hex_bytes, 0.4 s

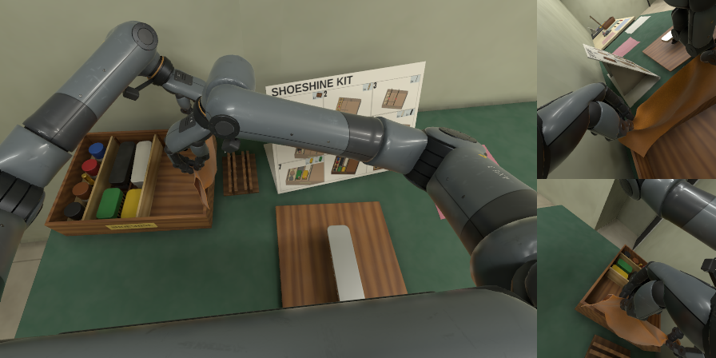R -161 459 317, 0 100 0, -100 0 -5, 0, tips 17 44 121, 24 57 124, 6 54 123, -14 43 57. L -176 489 486, 1 100 1, -100 1 -7, 0, tips 18 -43 122, 24 -57 125, 6 -54 124, -14 -43 57. Base. Head -6 58. Camera 661, 0 85 53, 100 0 0

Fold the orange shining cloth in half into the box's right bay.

80E7DB8DF7F57FB7E4FFF8008008008008008008008008008008008008058028A9800800800FFF800800800800800800800800800800800800800800800800800
